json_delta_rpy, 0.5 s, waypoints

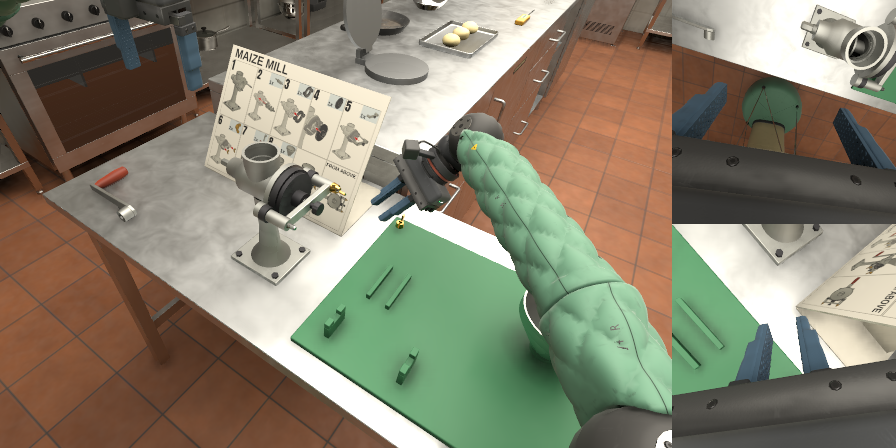R 833 -249 112, -31 57 -76, 55 76 35, 26. L 641 38 377, 0 0 -100, 0 -100 0, 110. Base. Camera 268 -444 620, 65 33 -69, 49 -87 4

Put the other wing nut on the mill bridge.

{"right": {"position": {"x": 45.9, "y": -13.3, "z": -32.7}, "rotation": {"roll": -22.9, "pitch": -14.4, "yaw": 23.8}}, "left": {"position": {"x": -0.2, "y": 0.0, "z": 0.1}, "rotation": {"roll": 0.0, "pitch": -0.1, "yaw": 0.0}}}
